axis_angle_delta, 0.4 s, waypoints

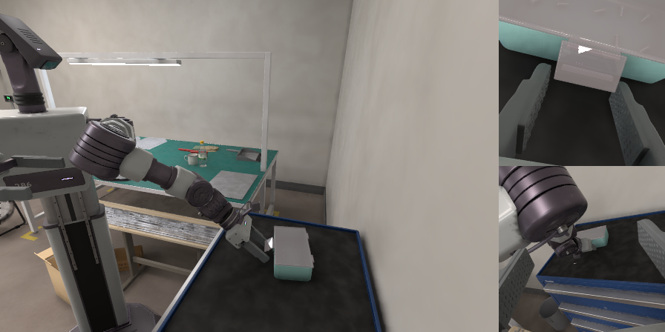R 433 66 330, 32 94 -7, 94 -33 -12, 104. L 513 544 21, 40 60 -69, 83 -56 0, 57. Camera 996 208 522, -81 46 -36, 48 88 2

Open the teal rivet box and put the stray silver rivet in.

right position: 0.0 0.0 0.0
left position: 0.0 -0.1 -0.1; rotation: 0.82 -0.57 -0.02 3.7
